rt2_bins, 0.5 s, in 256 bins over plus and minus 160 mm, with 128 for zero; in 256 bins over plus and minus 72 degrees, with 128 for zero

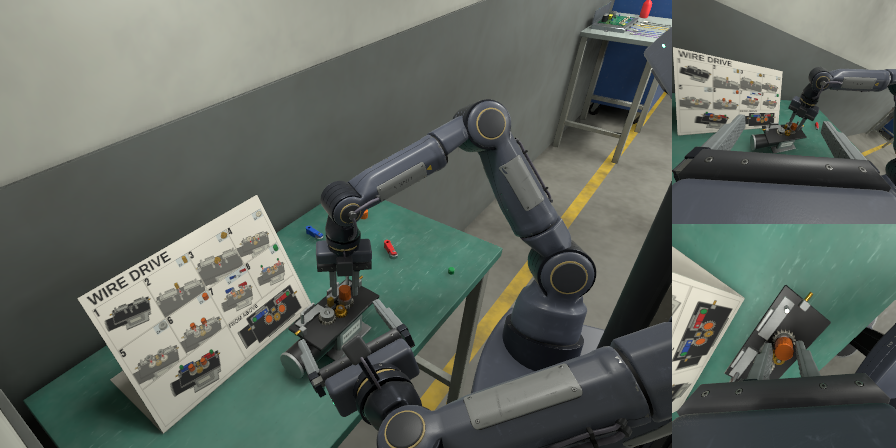R 478 -38 941, -1 0 -100, -91 -41 1, 33. L 371 235 1144, 65 -73 -21, -68 -69 26, 110. Base. Camera 196 664 1664, 32 -75 -59, -93 -38 -2

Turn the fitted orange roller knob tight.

0 128 128 128 129 128 230 179 128 128 128 128 128 128 0 128 128 128
